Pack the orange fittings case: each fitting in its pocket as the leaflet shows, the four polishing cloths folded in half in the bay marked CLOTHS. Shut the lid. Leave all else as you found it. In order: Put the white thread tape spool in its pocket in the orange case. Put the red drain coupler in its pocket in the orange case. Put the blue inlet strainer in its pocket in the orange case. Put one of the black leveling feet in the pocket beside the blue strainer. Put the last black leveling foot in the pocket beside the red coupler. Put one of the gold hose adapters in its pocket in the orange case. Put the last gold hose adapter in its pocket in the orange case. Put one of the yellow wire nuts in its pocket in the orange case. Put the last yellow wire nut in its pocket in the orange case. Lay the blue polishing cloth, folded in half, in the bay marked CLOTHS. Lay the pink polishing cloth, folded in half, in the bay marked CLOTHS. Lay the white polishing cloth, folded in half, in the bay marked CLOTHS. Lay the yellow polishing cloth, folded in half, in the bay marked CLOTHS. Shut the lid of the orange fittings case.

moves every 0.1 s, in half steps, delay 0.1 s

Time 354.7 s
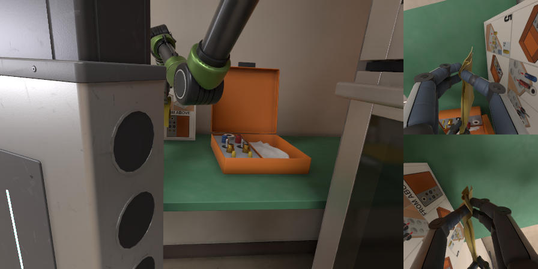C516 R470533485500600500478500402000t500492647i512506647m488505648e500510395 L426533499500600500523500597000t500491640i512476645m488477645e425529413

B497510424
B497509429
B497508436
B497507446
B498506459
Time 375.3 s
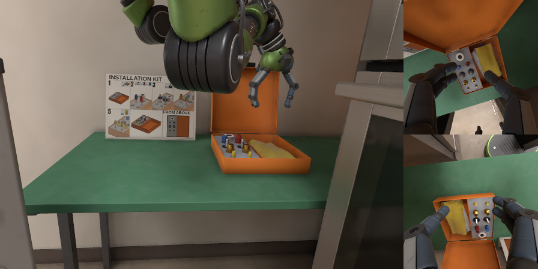C516 R551522416501600500400501490079t500451645i512548646m488548646e500497340 L547496494507598518592501462050t500534646i512467647m488467647e464471439

R484526415499500502500 L491466526514542498500
R483526414 L491468528515542497500
R483526414 L490470530517542498500
R483526414 L491474531517542498500
R480526414 L490476533516542499500
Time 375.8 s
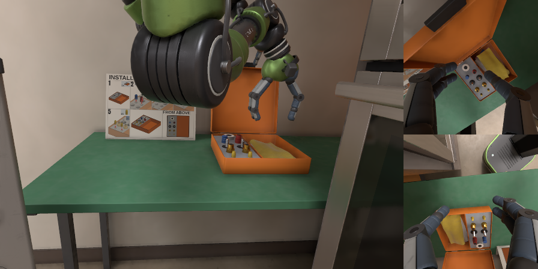C516 R547529396500600500401500490079t500451645i512548646m488548646e492500323 L545490501516595527575506434050t500534646i512467647m488467647e464468444

R480524414 L492478534516540499500
R477524415 L492478537516540499500
R476522416 L492482537517540498500
R475520418 L491480541515540497500
R472520421 L491484541514540498500
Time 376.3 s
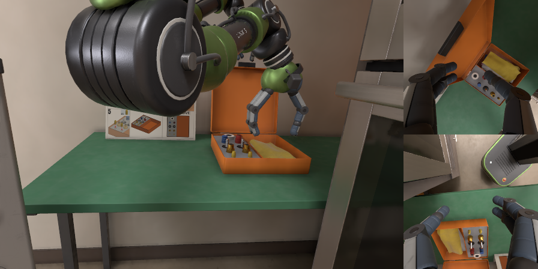C516 R543533381500600500400500490079t500451645i512548646m488548646e483498306 L544486509525592531555513417050t500534646i512467646m488467647e464464449

R471518423 L493484542514538498500
R471518425 L494486544514536498500
R472516428 L494488544514534498500
R472516431 L496488542513534500500
R473514437 L494490541513532500500
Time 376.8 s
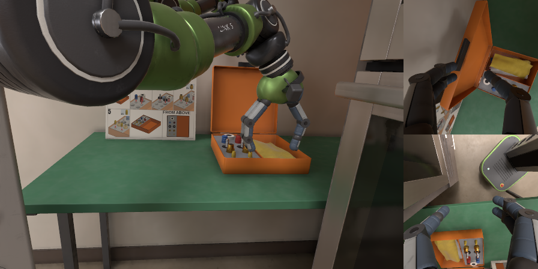C516 R538537365500600500401500490079t500451645i512548646m488548646e472493292 L544483518535588532531522407050t500534646i512467646m488467647e464457456

R474512442 L496492538513530500500
R476510446 L496494535511526498500
R478510450 L496496532510524497500
R480508457 L495496529508520499500
R485504471
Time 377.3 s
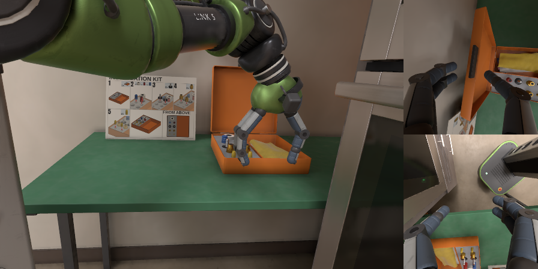C516 R533540354500600500400500490079t500451645i512548646m488548646e463488284 L543482526542585531513529405050t500534646i512467646m488467647e464450461

L498496509
hold
R500500497
hold
hold
